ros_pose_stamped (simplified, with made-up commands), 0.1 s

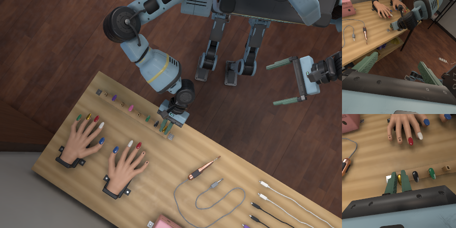R 589 -292 41, 65 -28 -71, -38 -92 1, 12. L 405 49 268, 21 -72 -66, -95 -31 4, 110. Camera 684 -252 1069, -16 -2 -99, -16 99 0
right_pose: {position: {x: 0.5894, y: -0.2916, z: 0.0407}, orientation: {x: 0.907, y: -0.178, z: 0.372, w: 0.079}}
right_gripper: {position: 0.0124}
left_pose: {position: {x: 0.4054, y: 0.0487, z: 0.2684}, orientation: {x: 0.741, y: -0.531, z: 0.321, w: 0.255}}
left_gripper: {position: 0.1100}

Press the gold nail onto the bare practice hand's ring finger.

right_pose: {position: {x: 0.5894, y: -0.2915, z: 0.0407}, orientation: {x: 0.908, y: -0.177, z: 0.372, w: 0.079}}
right_gripper: {position: 0.0000}
